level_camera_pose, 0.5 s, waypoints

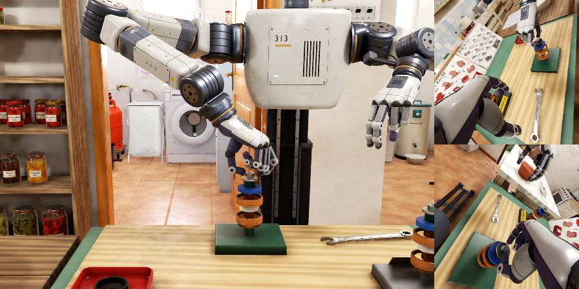R 72 261 933, -1 100 0, 99 1 -15, 11, tips 18 28 106, 17 66 107, 6 43 74, -10 40 66, -22 40 59. L 362 179 958, 0 100 0, 69 0 72, 77, tips 15 -1 124, 24 -93 126, 6 -93 126, -10 -41 66, -21 -39 59. Base. Camera 423, 0 20 98, 100 0 0
R518565483499600500599501485011t500500500i500500500m500500500r500500500l500500500 L590545490500600500569500572077t500500500i500500500m500500500r500500500l500500500 B500500500

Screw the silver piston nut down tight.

R519565484499600500564500577012l500500499 L590545489500600500569500572077i500499500l500501499
